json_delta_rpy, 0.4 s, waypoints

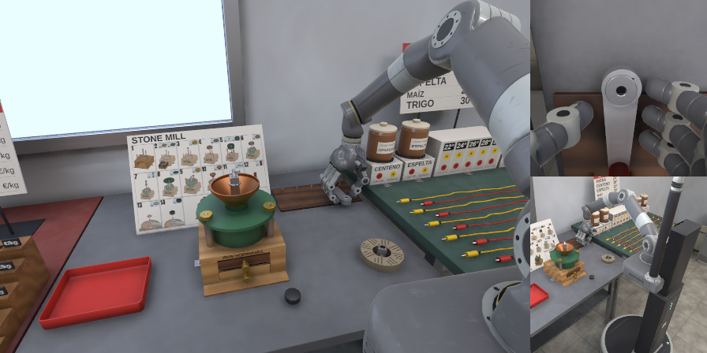R 737 -61 33, -1 6 -100, 0 100 6, 49, tips 0 -38 175, 30 34 178, 0 34 178, -30 34 178. Base. Camera -80 323 533, 89 -13 -44, -16 -99 -3

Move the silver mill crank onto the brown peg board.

{"arm": {"position": {"x": 0.1, "y": 0.3, "z": 3.7}, "rotation": {"roll": 0.1, "pitch": 0.1, "yaw": 0.0}, "grip": 0.45, "thumb": {"thumb_x": 0.0, "thumb_y": -15.6, "thumb_z": 0.9}, "index": {"index_x": 0.0, "index_y": 11.0, "index_z": 0.0}, "middle": {"middle_x": 0.0, "middle_y": 11.1, "middle_z": 0.0}, "ring": {"ring_x": 0.0, "ring_y": 11.1, "ring_z": 0.0}}, "base": {"forward": -0.1, "left": 0.0, "turn_left": 0.0}}
